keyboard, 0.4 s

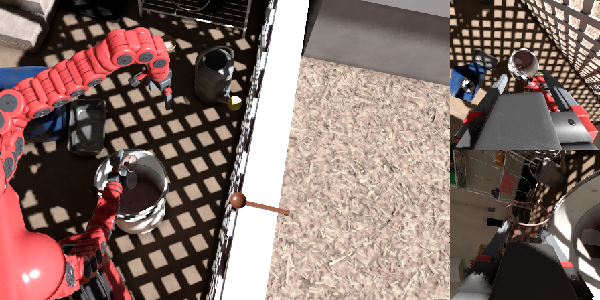R -276 1724 786, 13 25 96, 19 95 -27, 62. L -112 1312 824, 0 100 0, 63 0 -78, 80. Camera 2230, 7 90 44, 100 -8 0

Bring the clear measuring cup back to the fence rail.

R> d23 r54 k6 q8 l40 x4 L> a32 w34 q5
